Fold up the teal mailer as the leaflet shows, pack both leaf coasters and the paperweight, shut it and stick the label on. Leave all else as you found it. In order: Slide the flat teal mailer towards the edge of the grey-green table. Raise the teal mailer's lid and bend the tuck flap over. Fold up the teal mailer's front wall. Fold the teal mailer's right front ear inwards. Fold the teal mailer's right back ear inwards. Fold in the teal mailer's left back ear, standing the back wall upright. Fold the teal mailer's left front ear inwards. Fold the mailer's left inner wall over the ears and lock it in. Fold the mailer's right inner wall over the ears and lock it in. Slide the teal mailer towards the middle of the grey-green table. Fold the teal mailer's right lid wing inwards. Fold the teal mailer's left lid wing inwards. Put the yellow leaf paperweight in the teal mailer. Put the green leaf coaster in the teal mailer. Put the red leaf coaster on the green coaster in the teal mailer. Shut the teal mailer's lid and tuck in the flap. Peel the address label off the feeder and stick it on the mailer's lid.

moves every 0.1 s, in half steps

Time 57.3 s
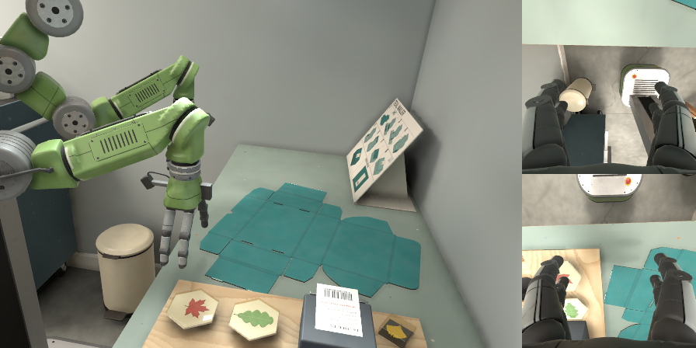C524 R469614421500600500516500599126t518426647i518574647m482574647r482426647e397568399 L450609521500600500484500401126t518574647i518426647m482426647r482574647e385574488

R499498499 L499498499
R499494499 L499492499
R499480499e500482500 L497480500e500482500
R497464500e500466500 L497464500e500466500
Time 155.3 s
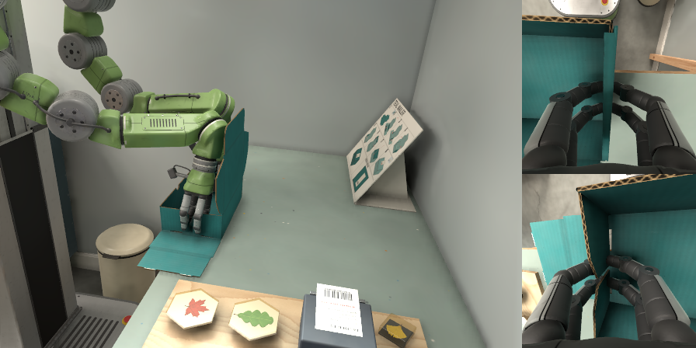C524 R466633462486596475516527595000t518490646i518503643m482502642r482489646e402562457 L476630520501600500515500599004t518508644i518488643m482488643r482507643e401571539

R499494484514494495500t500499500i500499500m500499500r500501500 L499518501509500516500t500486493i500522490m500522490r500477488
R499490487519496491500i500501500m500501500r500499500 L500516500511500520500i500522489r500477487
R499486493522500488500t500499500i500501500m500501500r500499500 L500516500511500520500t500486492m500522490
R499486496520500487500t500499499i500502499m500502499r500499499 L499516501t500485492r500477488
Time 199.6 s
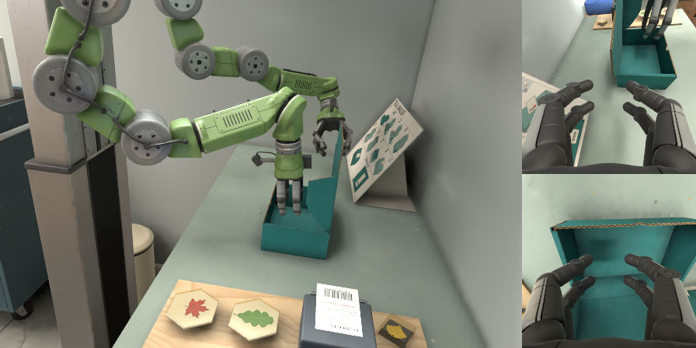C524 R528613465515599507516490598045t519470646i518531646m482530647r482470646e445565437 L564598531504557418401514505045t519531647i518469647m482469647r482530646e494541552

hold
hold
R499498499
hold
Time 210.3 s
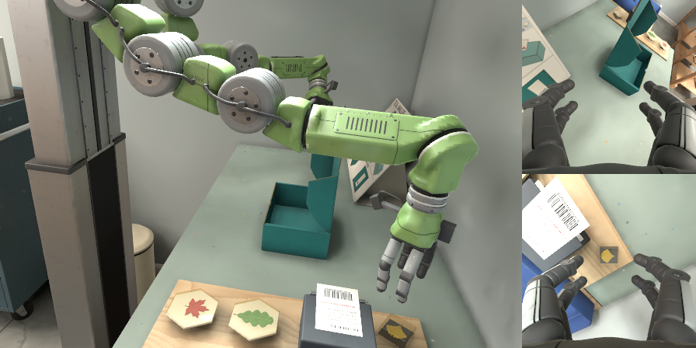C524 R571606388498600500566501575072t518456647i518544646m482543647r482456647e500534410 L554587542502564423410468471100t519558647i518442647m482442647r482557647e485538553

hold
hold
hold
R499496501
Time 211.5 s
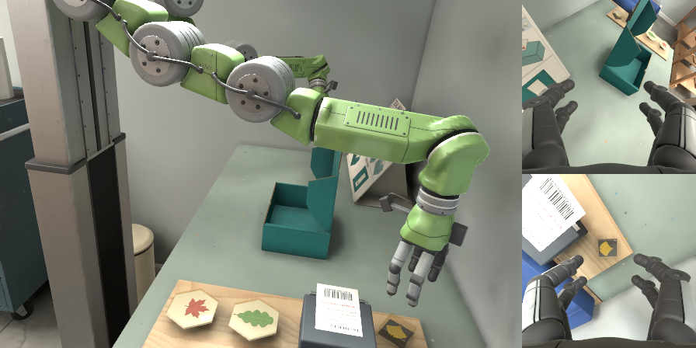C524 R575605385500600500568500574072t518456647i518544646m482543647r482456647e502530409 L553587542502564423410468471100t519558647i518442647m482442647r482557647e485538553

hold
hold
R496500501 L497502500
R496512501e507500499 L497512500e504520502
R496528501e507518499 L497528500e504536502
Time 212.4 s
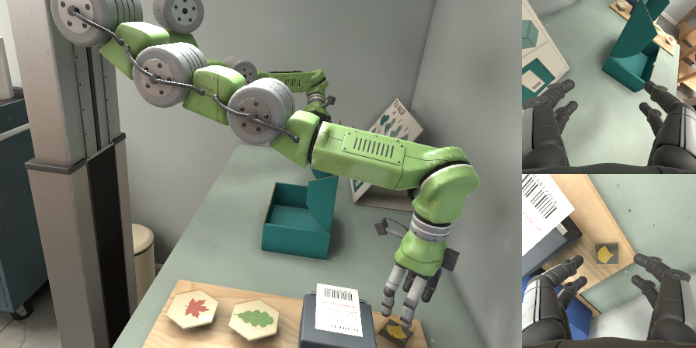C524 R575619385500600500568500574072t518456647i518544646m482543647r482456647e503539408 L554600542502564423410468471100t519558647i518442647m482442647r482557647e485550553

R494544500e503542500 L497546500e503548500
R494540500e503542500 L496542498e503544500
R494540500e503542500 L496540498e503544500
R496540501e504540499 L497540500e504544502
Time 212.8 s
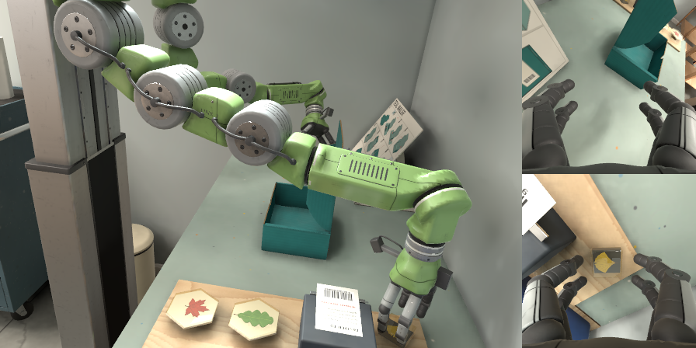C524 R575628385500600500568500574072t518456647i518544646m482543647r482456647e502549408 L553610542502564423410468471100t519558647i518442647m482442647r482557647e485559553

R496536501e503542500 L497536500e504542502
R497522500e500536500 L499524499e504532502
R496508501
hold
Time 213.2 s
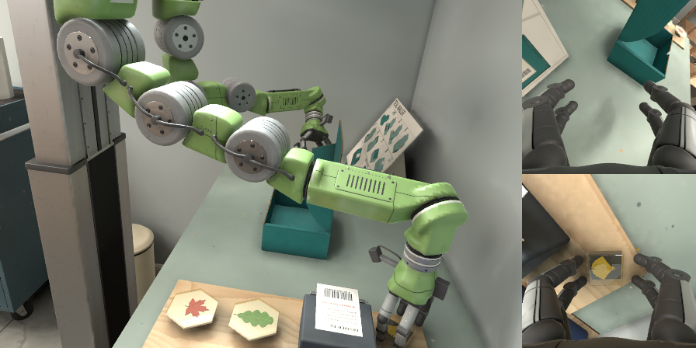C524 R575632385500600500568500574072t518456647i518544646m482543647r482456647e502557409 L554614542502564423410468471100t519558647i518442647m482442647r482557647e485566553

hold
hold
R494500500 L497500500
Rt500504500i500496500m500496500r500504500
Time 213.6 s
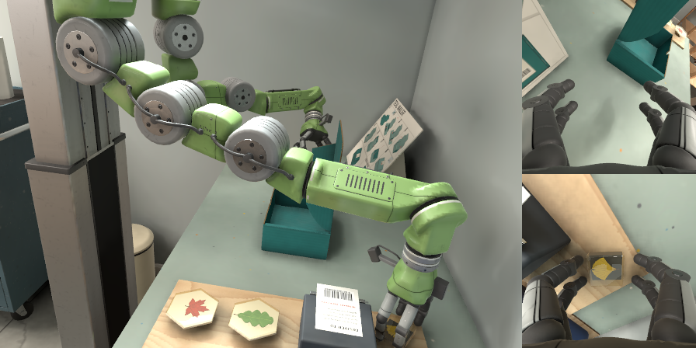C524 R575633385500600500568500574071t518456647i518543646m482543647r482456647e502556409 L553614542502564423410468471100t519558647i518442647m482442647r482557647e485566553

Rt500505500i500495500m500495500r500505500
Rt500505500i500495500m500495500r500505500
Rt500505500i500495500m500495500r500505500
Rt500505500i500495500m500495500r500505500
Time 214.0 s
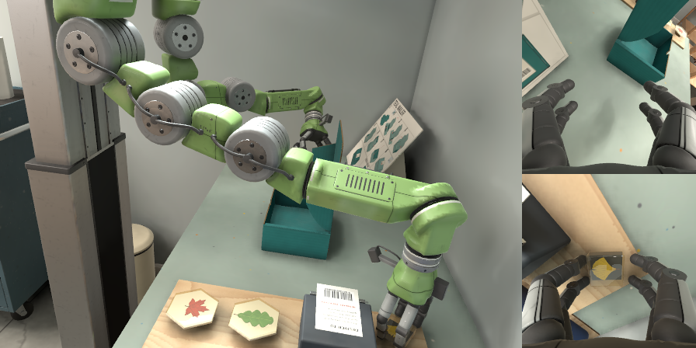C524 R575633385500600500568500574059t518463647i518537646m482537647r482462647e502557409 L553614542502564423410468471100t519558647i518442647m482442647r482557647e485566553

Rt500505500i500495500m500495500r500505500
Rt500505500i500495500m500495500r500505500
Rt500505500i500495500m500495500r500505500
Rt500505500i500495500m500495500r500505500
Rt500502500i500498500m500498500r500502500
Rt500508498i500488498m500488498r500512498
Rt500515496i500479494m500478494r500522494
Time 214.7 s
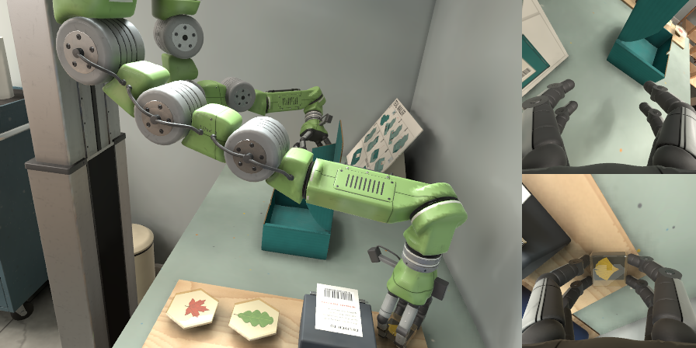C524 R575633385500600500568500574047t518469647i518531646m482531647r482468647e502557409 L553614542502564423410468471100t519558647i518442647m482442647r482557647e485566553

Rt500519495i500474492m500474492r500526492
Rt500518495
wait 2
R496496501 L497496500
R496486501e504484499 L497488500e504490502
R494472500e504468499 L497474500e504476502
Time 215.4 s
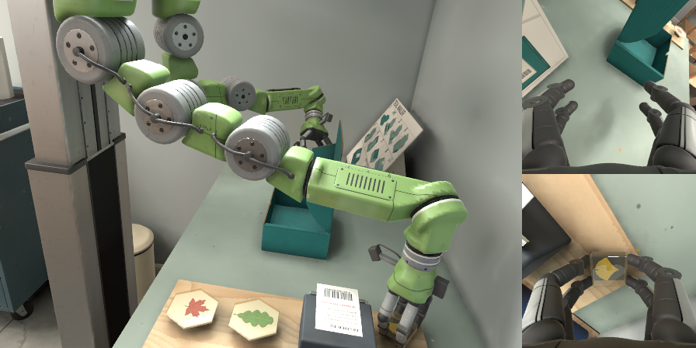C524 R575631385500600500568500574046t518469646i518531646m482531646r482469646e502556409 L554612542502564423410468471100t519558647i518442647m482442647r482557647e485565553

R496456498e504454499 L497458500e506460500
R494446500e503450500 L497446500e506450500
R496438501e503448500 L496438498e504446502
R494442500e503448500 L496444498e506448500
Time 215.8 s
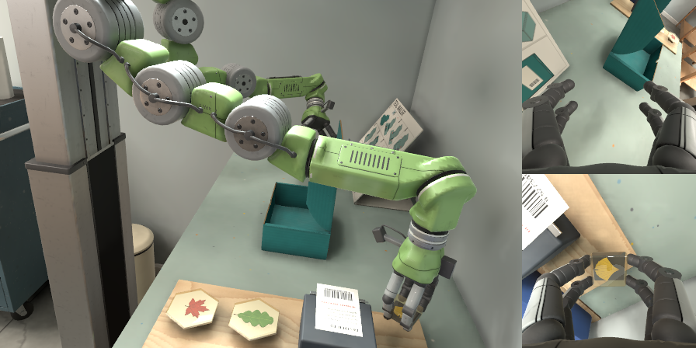C524 R575620385500600500568500574046t518469646i518531646m482531646r482469646e502547409 L553601542502564423410468471100t519558647i518442647m482442647r482557647e485555553

R496448501e504448499 L499450499e506452500
R496454501e504448499 L499454499e507456502
R496454501e504450499 L499454499e504456502
R496452501e504450499 L497454500e504456502
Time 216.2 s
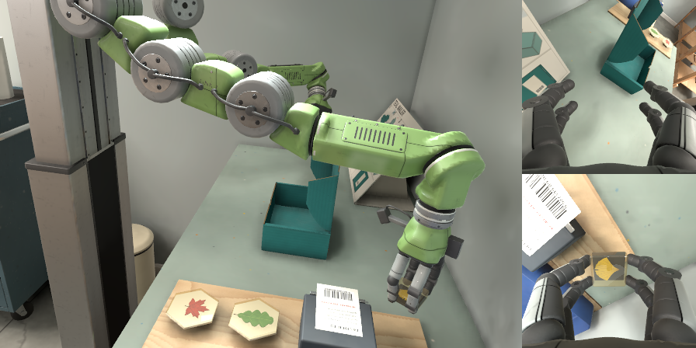C524 R575610385500600500568500574046t518469646i518531646m482531646r482469646e502537409 L554592542502564423410468471100t519558647i518442647m482442647r482557647e485545553

R494456500e504450499 L497458500e504458502
R494470500e506454497 L497470500e504468502
R494484500e504472499
Re503490500 L497496500
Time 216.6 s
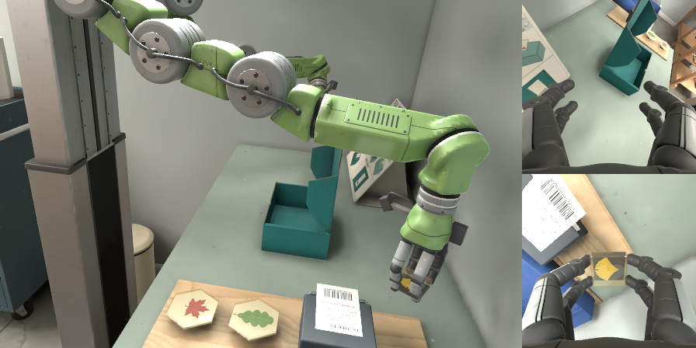C524 R575605385500600500568500574046t518469646i518531646m482531646r482469646e502529408 L553587542502564423410468471100t519558647i518442647m482442647r482557647e485538553

hold
R497498500
hold
B499500500
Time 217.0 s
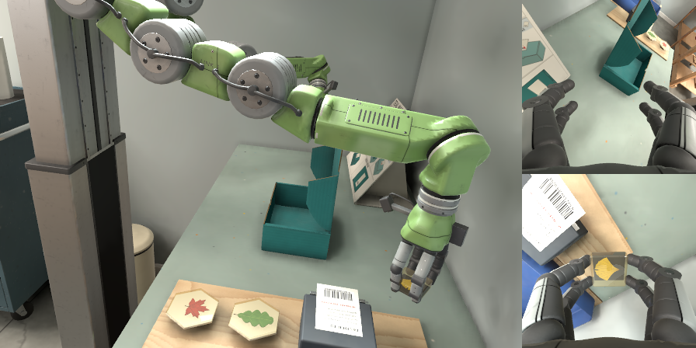C524 R575606385500600500568500574046t518469646i518531646m482531646r482469646e502529408 L554587542502564423410468471100t519558647i518442647m482442647r482557647e485538553

B491502500
B476504500
L492496500500500500500 B461507500
B451509500
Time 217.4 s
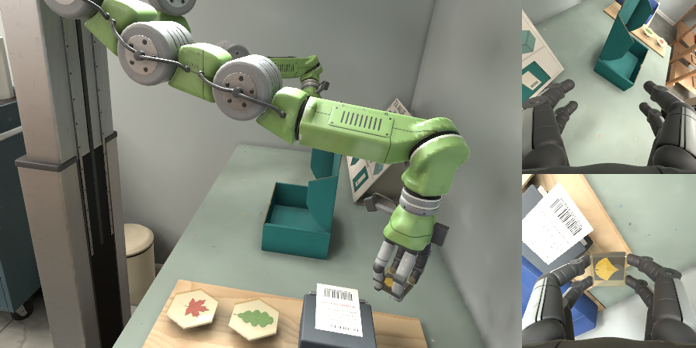C524 R566607388499600500568500574046t518469646i518531646m482531646r482469646e493529411 L544588545501564424410467471100t519558647i518442647m482442647r482557647e476538555

L483490505 B447510500
B451509500
B462507500
B479504499
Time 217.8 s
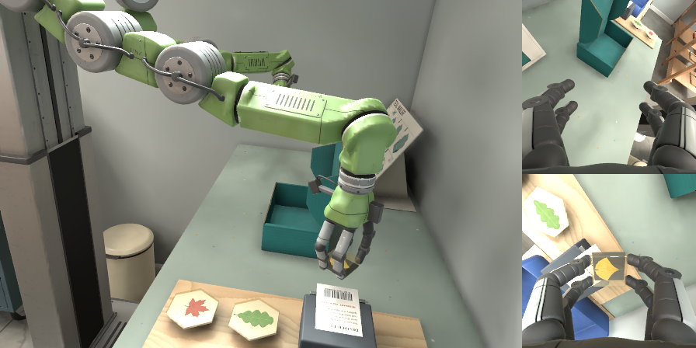C524 R544604396501600500568500574046t518469646i518531646m482531646r482469646e475529418 L522586553502564423410468471100t519558647i518442647m482442647r482557647e457538562

hold
hold
hold
hold
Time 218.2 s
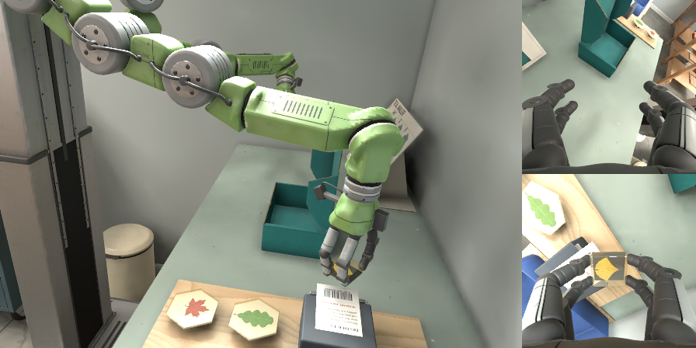C524 R547607395499600500568500573046t518469646i518531646m482531646r482469646e473528418 L526588551501564424410467471100t519558647i518442647m482442647r482557647e457538563

hold
hold
hold
hold
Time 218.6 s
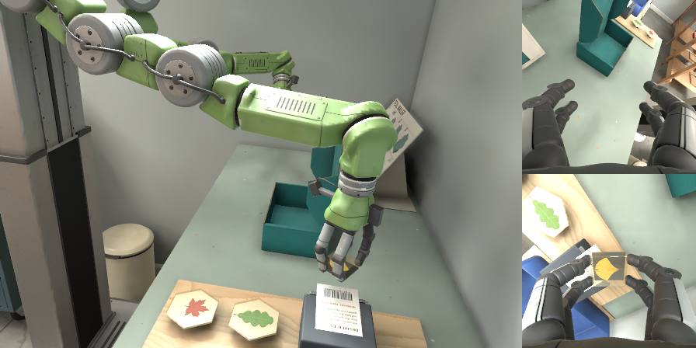C524 R545605395500600500568500574046t518469646i518531646m482531646r482469646e473529418 L524586552502564423410468471100t519558647i518442647m482442647r482557647e456538563

hold
hold
R477500522500492500500e474552516
R452496545500482500500
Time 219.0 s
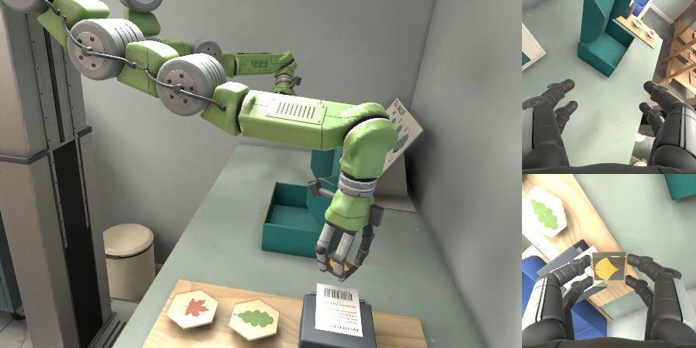C524 R544606398500600500565500576046t518469646i518531646m482531646r482469646e471532420 L525587552501564423410467471100t519558647i518442647m482442647r482557647e456538563

R434500561500478500500
R431498570500474500500
R425502578501470501500
R426504582501468501500
